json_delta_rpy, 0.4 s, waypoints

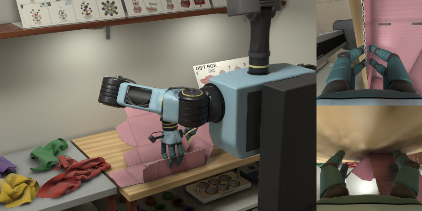R 524 -76 33, -19 75 -63, -97 -23 2, 105, tips 19 -61 131, 19 61 131, -19 63 131, -19 -61 131. L 385 109 50, -12 0 -99, 99 -7 -12, 0, tips 19 4 129, 19 -8 130, -19 -7 130, -19 5 129. Base. Camera -972 952 827, 82 -47 -32, -51 -86 -3

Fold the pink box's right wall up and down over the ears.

{"right": {"position": {"x": -34.7, "y": 17.4, "z": 16.1}, "rotation": {"roll": 7.6, "pitch": 1.1, "yaw": 1.6}, "thumb": {"thumb_x": 0.0, "thumb_y": 0.3, "thumb_z": 0.1}, "index": {"index_x": 0.0, "index_y": 0.4, "index_z": -0.3}, "middle": {"middle_x": 0.0, "middle_y": -4.4, "middle_z": 1.0}, "ring": {"ring_x": 0.0, "ring_y": -0.3, "ring_z": -0.1}}, "left": {"position": {"x": -0.2, "y": -1.3, "z": -7.5}, "rotation": {"roll": 0.4, "pitch": 0.1, "yaw": -0.2}, "thumb": {"thumb_x": -0.2, "thumb_y": -21.6, "thumb_z": -13.8}, "index": {"index_x": 0.0, "index_y": 37.3, "index_z": -28.3}, "middle": {"middle_x": 0.0, "middle_y": 36.0, "middle_z": -28.0}, "ring": {"ring_x": 0.0, "ring_y": -34.0, "ring_z": -26.4}}, "base": {"forward": 0.0, "left": 0.1, "turn_left": 0.0}}
